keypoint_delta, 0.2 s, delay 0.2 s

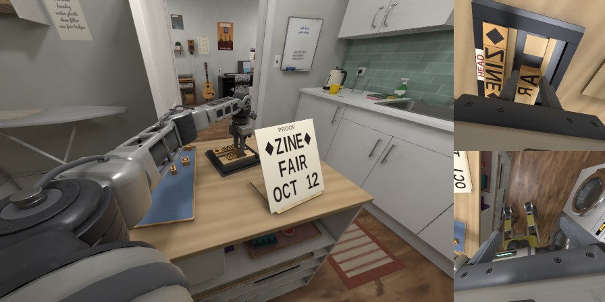R 299 -16 -21, 0 100 0, 71 0 -71, 110. L 54 351 595, 0 100 0, 46 0 -89, 39. Base. Head 45 32. Camera 414, 0 52 85, 100 0 0

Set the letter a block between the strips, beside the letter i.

L500512500497499505503499495 E500500
